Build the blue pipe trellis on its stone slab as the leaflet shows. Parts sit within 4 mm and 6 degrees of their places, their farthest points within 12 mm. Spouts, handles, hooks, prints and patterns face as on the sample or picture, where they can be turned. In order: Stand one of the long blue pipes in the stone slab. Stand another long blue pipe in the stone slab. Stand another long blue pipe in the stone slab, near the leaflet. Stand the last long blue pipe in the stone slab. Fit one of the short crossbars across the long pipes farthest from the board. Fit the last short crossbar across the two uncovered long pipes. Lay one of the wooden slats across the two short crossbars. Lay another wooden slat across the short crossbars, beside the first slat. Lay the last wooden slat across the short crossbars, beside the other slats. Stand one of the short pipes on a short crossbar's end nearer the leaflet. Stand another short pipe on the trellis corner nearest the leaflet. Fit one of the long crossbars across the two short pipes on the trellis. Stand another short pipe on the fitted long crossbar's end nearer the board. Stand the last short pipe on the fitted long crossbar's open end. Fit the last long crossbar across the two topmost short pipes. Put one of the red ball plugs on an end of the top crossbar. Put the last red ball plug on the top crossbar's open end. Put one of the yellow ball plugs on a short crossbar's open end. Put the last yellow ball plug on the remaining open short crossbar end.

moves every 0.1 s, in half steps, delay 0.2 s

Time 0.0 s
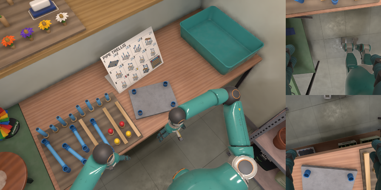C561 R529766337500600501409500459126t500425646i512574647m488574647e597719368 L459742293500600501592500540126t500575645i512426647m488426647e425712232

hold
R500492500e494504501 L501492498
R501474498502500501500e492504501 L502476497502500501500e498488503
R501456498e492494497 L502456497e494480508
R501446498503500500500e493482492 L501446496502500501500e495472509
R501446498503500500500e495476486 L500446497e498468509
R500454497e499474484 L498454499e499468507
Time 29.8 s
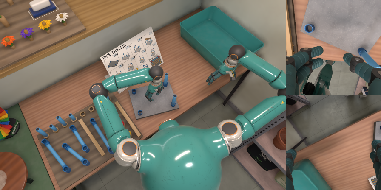C561 R603749410500600501402500483126t500425646i512574647m488574647e659708362 L504767394499600499580501559034t500526646i512475646m488475646e433720373

L394500478497498501500
L394500478500496500500
L395500480
L395500480500498500500
L393500480
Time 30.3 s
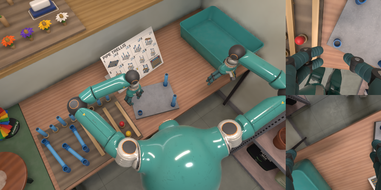C561 R603749410500600501402500483126t500425646i512574647m488574647e659708362 L475768389500600499579501561034t500526646i512475646m488475646e411720353

L394502478497496501500
L395500480
L395500480500496500500e471476407
L393500480e479472408
L393500480500498500500e487474416
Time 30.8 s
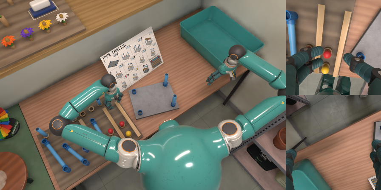C561 R603749410500600501402500483126t500425646i512574647m488574647e659708362 L446768384500600499577501564034t500526646i512475646m488475646e398716327

L394502478500498500500e493474421
L394500478500496500500
L393500480
L393500480502498501500
L396502479502498501500
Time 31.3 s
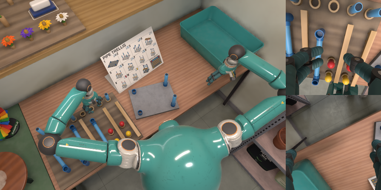C561 R603749410500600501402500483126t500425646i512574647m488574647e659708363 L417768378500600499575500566034t500526646i512475646m488475646e397709306

L394500478499496502500
L393500480
L395500480500498500500
L396500479500498500500
L396502479499496502500
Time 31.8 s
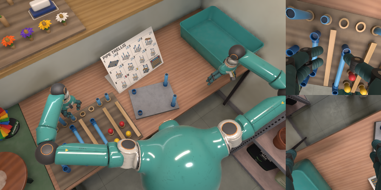C561 R603749410500600501402500483126t500425646i512574647m488574647e659708363 L388768373501600500574500567034t500526646i512475646m488475646e398706299

L411510483
L429518487502498501500
L452522490
L470522494
L488514497499500502500
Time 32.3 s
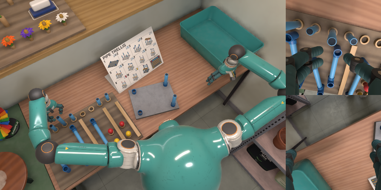C561 R603749410500600501402500483126t500425646i512574647m488574647e659708363 L366771369501600500572499569034t500526646i512475646m488475646e397708301

hold
L500500500
hold
L499502502
L503514512
L506530522502500501500
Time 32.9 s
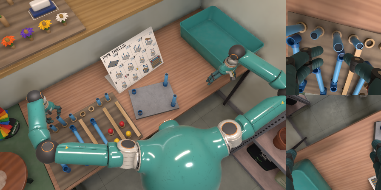C561 R603749410500600501402500483126t500425646i512574647m488574647e659708363 L364773368500600500572500569034t500526646i512475646m488475646e397709301

L504544517
L501548507
L502542501
L500530500
L500514500
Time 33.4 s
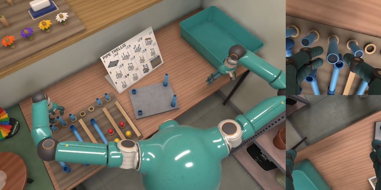C561 R603749410500600501402500483126t500425646i512574647m488574647e659708363 L365784372500600501572500569034t500526646i512475646m488475646e396712304

hold
L500500500
hold
Lt500496500i500503500m500503500
Lt500488500i500511500m500511500
Lt500488500
Lt500493500i500511500m500511500
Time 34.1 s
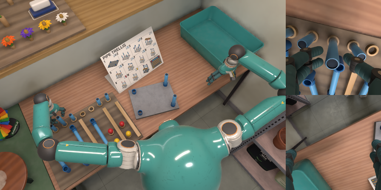C561 R603749410500600501402500483126t500425646i512574647m488574647e659708363 L365786372500600501572499569031t500524646i512476646m488476646e396713304

Lt500499500i500504500m500499500
Lt500498499i500499500m500501499
Lt500486494i500506497m500509496
Lt500476488i500515493m500518493
Lt500478489i500516493
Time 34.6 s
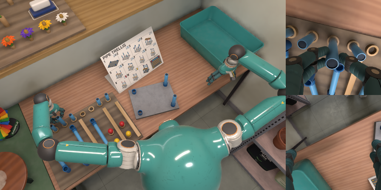C561 R603749410500600501402500483126t500425646i512574647m488574647e659708363 L365786372500600501572499569016t500517646i512484647m488483647e396713304

Lt500480490m500518493
Lt500481491
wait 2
L500488500
L500476500
L500464500
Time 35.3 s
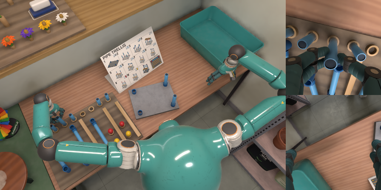C561 R603749410500600501402500483126t500425646i512574647m488574647e659708363 L365785372500600501572500569012t500514645i512486646m488484646e396713304

L500456500
L500442500
L504430502
L514418502
L531416505
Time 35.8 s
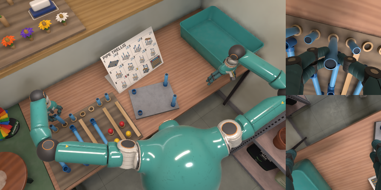C561 R603749410500600501402500483126t500425646i512574647m488574647e659708363 L365773372500600501572499569012t500514645i512486646m488484646e397710303

L561446509
L589482515
L600504520
L602510522t500479490i500517493m500519492
L603514525t500478489i500518493m500520492
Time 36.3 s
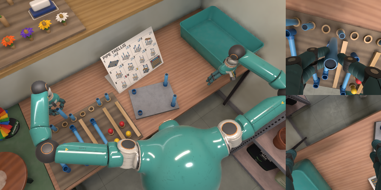C561 R603749410500600501402500483126t500425646i512574647m488574647e659708363 L381759374499600501572500569012t500514645i512486646m488484646e398706301

L602514527t500477488i500519492m500521491
L600514531t500475487m500522490e496510533
L599514534i500519491
L597514538
L594518539
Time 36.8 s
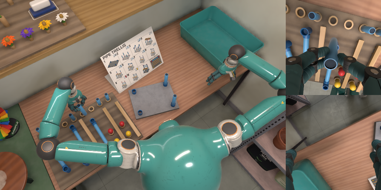C561 R603749410500600501402500483126t500425646i512574647m488574647e659708362 L408762381499600501572500569011t500513645i512486646m488484646e397709308

L594514545
L592514549
L591514551
L590514554e528522591
L586514557e535518589
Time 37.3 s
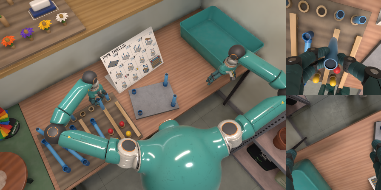C561 R603749410500600501402500483126t500425646i512574647m488574647e659708363 L434767393500600500572500569011t500513645i512486646m488484646e399717330

L586514559
L582514562
L579514565
L578514567
L575514568
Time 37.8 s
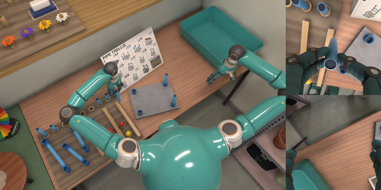C561 R603749410500600501402500483126t500425646i512574647m488574647e659708363 L457770409500600500572500569011t500513645i512486646m488484646e411723354

L564512563
L554508552i500521491m500523490
L538506538t500473485i500522490m500524489
L526504526
L512502512
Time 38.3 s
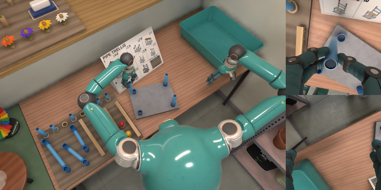C561 R603749410500600501402500483126t500425646i512574647m488574647e659708363 L475773425500600499572500569011t500514645i512486646m488484646e427726369

L503502503
L500500500502500501500
hold
L500500500
L499504502499500502500
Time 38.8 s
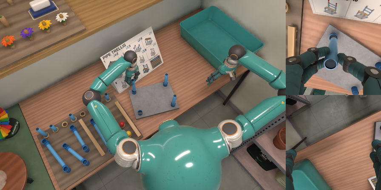C561 R603749410500600501402500483126t500425646i512574647m488574647e659708362 L478774427500600500572500569011t500513645i512486646m488484646e429726371

L498508504497500503500
L498508506497500503500
L498510506
L499514502499500502500
L500520500
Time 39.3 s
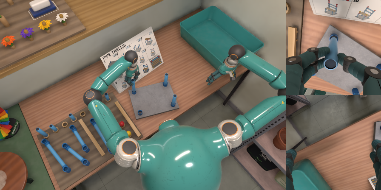C561 R603749410500600501402500483126t500425646i512574647m488574647e659708362 L477776428498600499572502569011t500513645i512486646m488484646e430726372

L500524500
L500526500
L500518500
L500510500
hold
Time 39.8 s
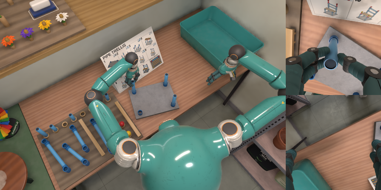C561 R603749410500600501402500483126t500425646i512574647m488574647e659708362 L477781428498600498572503569011t500513645i512486646m488484646e431729372

hold
L498512499
L498518499
L501522498
L501522498
L498516499
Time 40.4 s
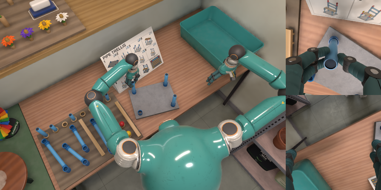C561 R603749410500600501402500483126t500425646i512574647m488574647e659708363 L477783428498600499572503569011t500513645i512486646m488484646e431730372

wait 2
Lt500474486i500522489
Lt500480491i500517493m500518493
L499506497t500493497i500506498m500507498
L501500498t500501500i500499500m500499500
L500500500t500502500i500498500m500498500
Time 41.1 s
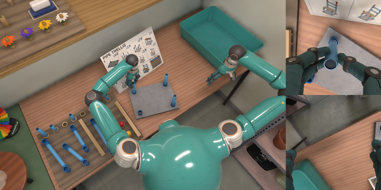C561 R603749410500600501402500483126t500425646i512574647m488574647e659708363 L477784428498600499572502569012t500514645i512486646m488484646e431730372

L500500500t500502500i500497500m500497500
Lt500503500i500496500m500496500
L500498500t500510500i500490500m500491500
L500486500m500493500
L500470500m500496500
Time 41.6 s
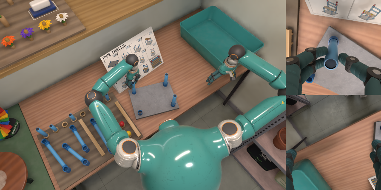C561 R603749410500600501402500483126t500425646i512574647m488574647e659708362 L477783428498600498572503569023t500520645i512480646m488478646e431730372

L500456500i500498500
L497448497i500500501
L483448484498496499500i500500501
L465456465498492499500
L443472447500490500500
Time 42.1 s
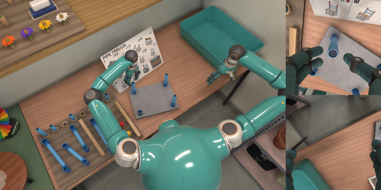C561 R603749410500600501402500483126t500425646i512574647m488574647e659708362 L476772427498600498571503570035t500526645i512474647m488474646e429724371

L427490431500490500500
L419500425500490500500
L419502425498490499500
L418504427498490499500
L415504430501490498500
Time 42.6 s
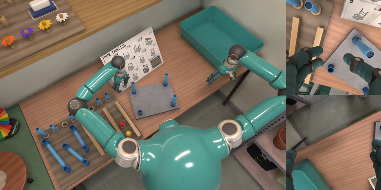C561 R603749410500600501402500483126t500425646i512574647m488574647e659708362 L457768409498600499564502576035t500526645i512474647m488474646e411722353

L413504434501490498500e451476402
L413502434498490499500
L412502436498490499500
L409502439500490500500
L408504440500490500500
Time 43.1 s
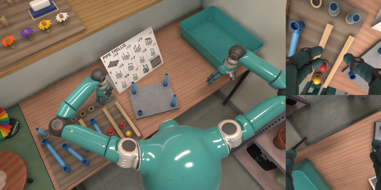C561 R603749410500600501402500483126t500425646i512574647m488574647e659708363 L433769391499600499557501582035t500526645i512474647m488474646e398716325

L407504444500490500500
L406502446500490500500
L403504447500490500500
L402504449500490500500
L402502451500490500500
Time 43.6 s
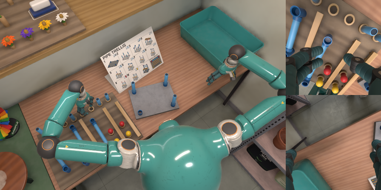C561 R603749410500600501402500483126t500425646i512574647m488574647e659708363 L407770376500600499549501587035t500526645i512474647m488474646e397707302

L400502454499490502500
L399504456499490502500
L398504458500490500500
L399502461500490500500
L398502464500490500500
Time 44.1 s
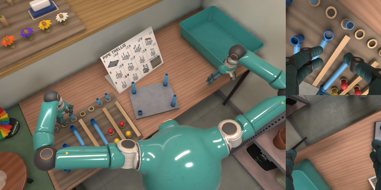C561 R603749410500600501402500483126t500425646i512574647m488574647e659708363 L380771363500600499540501592035t500526645i512474647m488474646e400702292

L397504466499490502500
L396504468501492503500
L397502471501492503500
L408502475499492502500
L426502481500492500500
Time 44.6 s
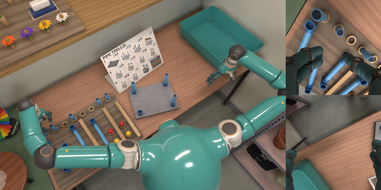C561 R603749410500600501402500483126t500425646i512574647m488574647e659708363 L352772355500600500532500595035t500526645i512474647m488474646e398706296

L445502485500494500500
L463500490499496502500
L480500496
hold
hold
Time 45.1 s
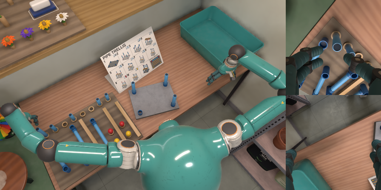C561 R603749410500600501402500483126t500425646i512574647m488574647e659708363 L338772351500600500528500596035t500526645i512474647m488474646e396712304

hold
L500516511
L500536520503500499500
L500550515
L499552506
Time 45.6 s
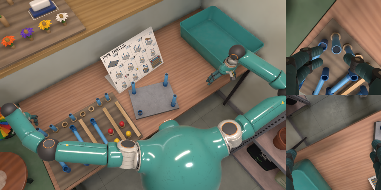C561 R603749410500600501402500483126t500425646i512574647m488574647e659708363 L338776353500600501528499596035t500526645i512474647m488474646e396714305

L500544500
L500530500
L500516500
hold
hold
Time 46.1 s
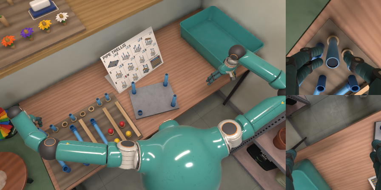C561 R603749410500600501402500483126t500425646i512574647m488574647e659708363 L338786354501600501528499596035t500526645i512474647m488474646e395717306

hold
Lt500493501i500509500m500508501
Lt500489501i500512500m500511501
Lt500489500i500513500m500512500
Lt500496499i500504499m500504499
Lt500487495i500510496m500511496
Lt500476488i500518492m500518492
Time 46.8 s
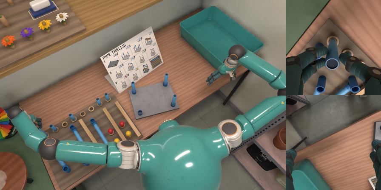C561 R603749410500600501402500483126t500425646i512574647m488574647e659708363 L338786354500600501528499596016t500517646i512485647m488484647e395717306

Lt500471484i500522490m500523490
Lm500523489
Li500522490m500524489
hold
hold
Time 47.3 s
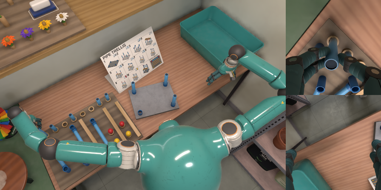C561 R603749410500600501402500483126t500425646i512574647m488574647e659708363 L338786354500600501528499596011t500514644i512487646m488485646e395717306

L500488500
L500476500
L500464500
L502454501
L500442500
L502430501
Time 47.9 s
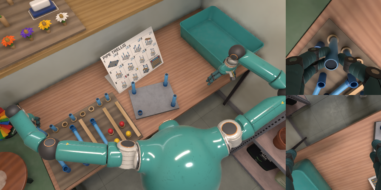C561 R603749410500600501402500483126t500425646i512574647m488574647e659708363 L338779354500600501528499596011t500514644i512487646m488485646e395715305

L514418504
L531414509
L561442516
L589480521
L602504522
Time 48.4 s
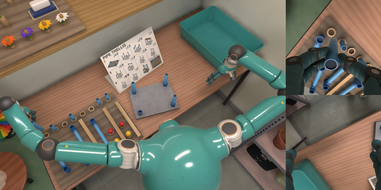C561 R603749410500600501402500483126t500425646i512574647m488574647e659708363 L345759356500600501528499596011t500514644i512487646m488485646e397708301

L603510523e511478459
L603514523
L603512525
L603514525
L604514526
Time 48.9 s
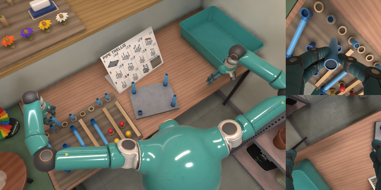C561 R603749410500600501402500483126t500425646i512574647m488574647e659708363 L373761362499600501528499596011t500514644i512487646m488485646e400702291

L603514525
L601512524
L603512525
L604512526
L603512525
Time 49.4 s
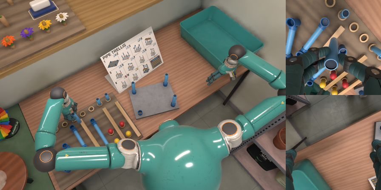C561 R603749410500600501402500483126t500425646i512574647m488574647e659708363 L401765368499600501528500596011t500514644i512487646m488485646e400702293

L603512525
L603512525
L603512525500500500500
L601512524e497528577
L603512523e503524584
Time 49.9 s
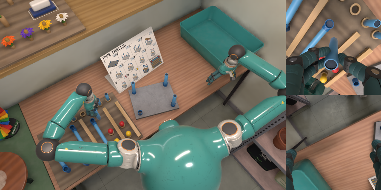C561 R603749410500600501402500483126t500425646i512574647m488574647e659708363 L429768375499600501528500596011t500514644i512487646m488485646e397709307

L603512523
L603512523
L603514525
L603512525
L603512525
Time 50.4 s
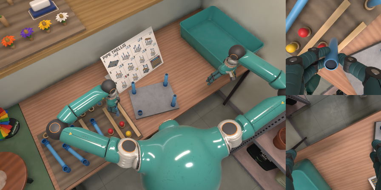C561 R603749410500600501402500483126t500425646i512574647m488574647e659708363 L458771381499600500528500596011t500514644i512487646m488485646e400717333

L601512524
L588512519e554512580
L573510517
L554506512
L535504509
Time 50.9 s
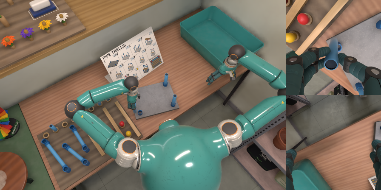C561 R603749410500600501402500483126t500425646i512574647m488574647e659708363 L483774386500600500528500596011t500514644i512487646m488485646e414722357

L518502504
hold
hold
hold
L497506503496500500500
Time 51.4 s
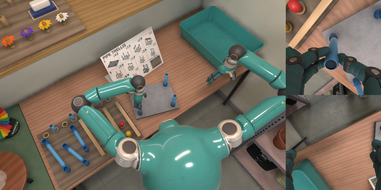C561 R603749410500600501402500483126t500425646i512574647m488574647e659708363 L488775387500600500528500596011t500514644i512487646m488485646e418723361

L494512504493500501500
L497516503t500474486m500524488
L497518501
L500524500
L500526500
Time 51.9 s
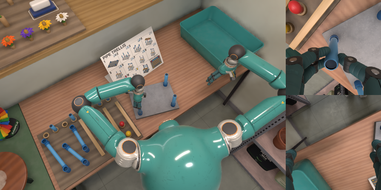C561 R603749410500600501402500483126t500425646i512574647m488574647e659708363 L487778388499600497528503596011t500514644i512487646m488485646e418725361

L500518500
hold
hold
hold
L499512497
L499520497
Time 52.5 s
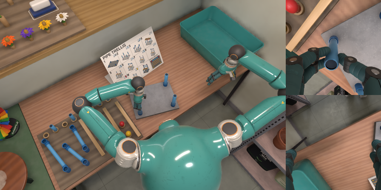C561 R603749410500600501402500483126t500425646i512574647m488574647e659708363 L487781388500600497528503596011t500514644i512487646m488485646e418726361

L499524497
L501522498
L501514498
hold
hold
